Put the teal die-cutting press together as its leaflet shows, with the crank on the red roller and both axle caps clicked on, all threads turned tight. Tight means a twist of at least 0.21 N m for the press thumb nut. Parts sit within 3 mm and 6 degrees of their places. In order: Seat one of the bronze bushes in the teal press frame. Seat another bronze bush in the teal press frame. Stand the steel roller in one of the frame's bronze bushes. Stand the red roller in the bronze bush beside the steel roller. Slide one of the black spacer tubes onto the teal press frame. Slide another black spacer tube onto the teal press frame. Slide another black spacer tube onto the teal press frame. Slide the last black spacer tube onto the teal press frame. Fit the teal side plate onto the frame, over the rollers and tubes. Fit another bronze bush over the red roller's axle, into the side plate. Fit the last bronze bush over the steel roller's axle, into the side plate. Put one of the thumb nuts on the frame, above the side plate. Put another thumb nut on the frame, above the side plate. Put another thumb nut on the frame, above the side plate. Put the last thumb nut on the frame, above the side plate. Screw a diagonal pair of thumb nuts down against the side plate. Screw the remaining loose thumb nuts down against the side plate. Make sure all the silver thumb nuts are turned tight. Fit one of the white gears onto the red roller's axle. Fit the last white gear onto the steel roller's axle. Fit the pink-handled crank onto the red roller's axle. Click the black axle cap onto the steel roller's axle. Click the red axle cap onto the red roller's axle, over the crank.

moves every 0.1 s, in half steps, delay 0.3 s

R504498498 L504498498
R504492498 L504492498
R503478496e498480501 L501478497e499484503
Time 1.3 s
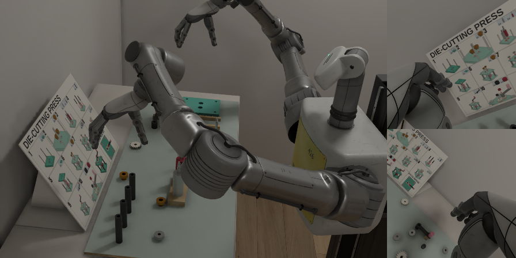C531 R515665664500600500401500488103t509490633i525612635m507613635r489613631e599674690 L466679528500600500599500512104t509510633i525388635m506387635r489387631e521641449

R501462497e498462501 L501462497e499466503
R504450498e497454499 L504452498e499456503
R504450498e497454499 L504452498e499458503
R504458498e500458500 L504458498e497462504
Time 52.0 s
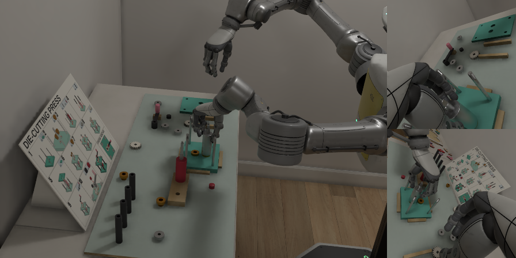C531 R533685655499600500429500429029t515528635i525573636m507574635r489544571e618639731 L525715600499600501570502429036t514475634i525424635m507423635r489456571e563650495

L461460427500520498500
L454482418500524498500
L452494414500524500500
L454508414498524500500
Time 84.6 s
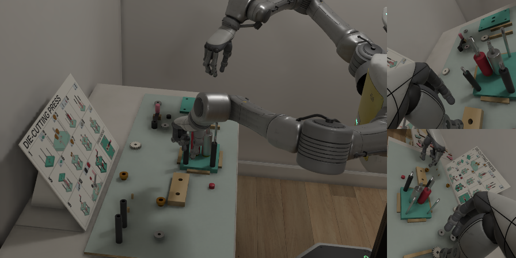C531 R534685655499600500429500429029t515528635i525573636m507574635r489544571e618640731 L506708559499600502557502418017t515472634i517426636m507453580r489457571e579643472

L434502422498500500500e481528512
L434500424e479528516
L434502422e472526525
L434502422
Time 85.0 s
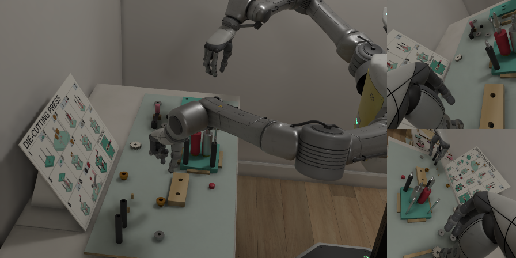C531 R534685655499600500429500429029t515528635i525573636m507574635r489544571e618640731 L492709542500600502557501418017t515472634i517426636m507453580r489457571e578647473

L434500424496500500500
L441500433
L455500448
L475500466
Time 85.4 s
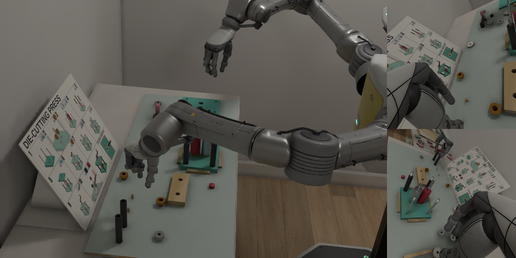C531 R534685655499600500429500429029t515528635i525573636m507574635r489544571e618640731 L477709525500600502556501417017t515472634i517426636m507453580r489457571e572653478

L492498485
hold
hold
L502498502
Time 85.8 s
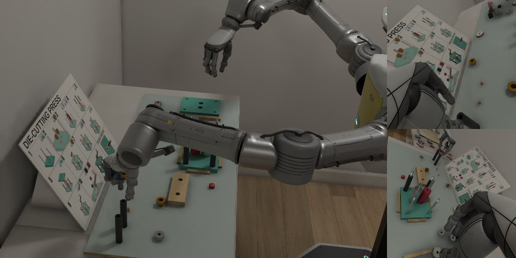C531 R533685655499600500429500429029t515528635i525573636m507574635r489544571e618640731 L468710515501600501556500417017t515472634i517426636m507453580r489457571e567656484

L500504504
L499512506
L499522506
L500530504500498502500
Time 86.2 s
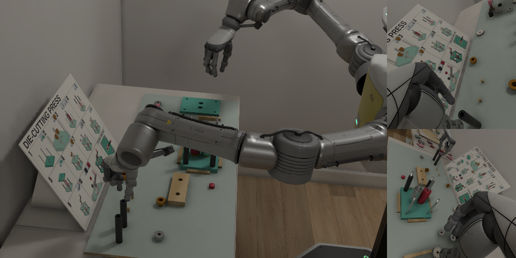C531 R534685655499600500429500429029t515528635i525573636m507574635r489544571e618640731 L468710515500600500556500417017t515472634i517426636m507453580r489457571e567657484

L502532502
L504530500e493514507
L504524500t501497501i500504500
Lt501495501i500506500
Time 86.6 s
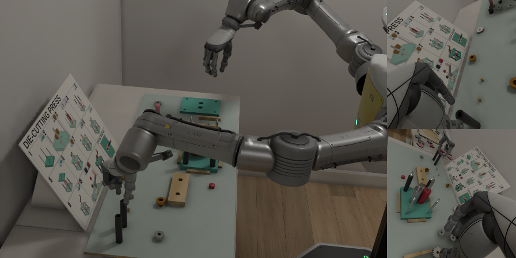C531 R534685655499600500429500429029t515528635i525573636m507574635r489544571e618640731 L468716516500600500557500418017t515472634i517426636m507453580r489457571e566660484

L502502502t501495500i500506500
Lt501494500i500506500
Lt501494500i500506500
L504498500t501495500i501506500
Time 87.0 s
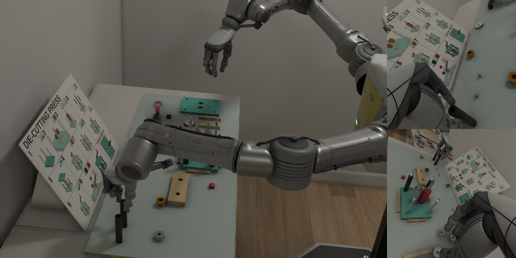C531 R534685655499600500429500429029t515528635i525573636m507574635r489544571e618639731 L468720516500600500557500418011t515469635i517430636m507453580r489457571e566661484

L504496500t500497499i500504499
L504492500t500492497i501509497m500500498r500499499
L502486500t501486495i502514495m500500496r500500497
L502478500t502483494i503515494r500500497
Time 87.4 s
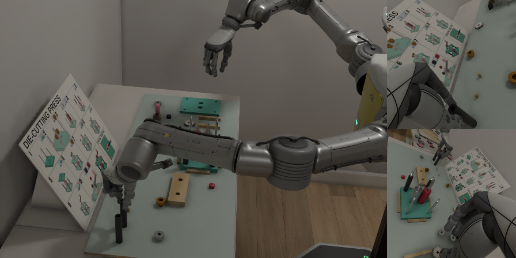C531 R534685655499600500429500429029t515528635i525573636m507574635r489544571e618639731 L468720516500600500557500418005t516465635i517435637m507453580r489457571e566661484

L504474502t502483494i503516494m500500497r500500497
L504470502t501486496i502513495m500500497r500500497
L504476500t501492498i501508497m500500497r500500497
Lt500493498i501508498m500500497r500499497
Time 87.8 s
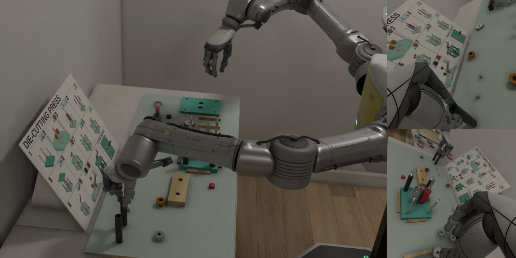C531 R534685655499600500429500429029t515528635i525573636m507574635r489544571e618639731 L467717516499600500557500418003t516463634i517437635m507453576r489457568e567659484

Lt500492498m500500497r500499497
Lt500492498m500500497r500499497
hold
Lt501491498m500499498r500499498
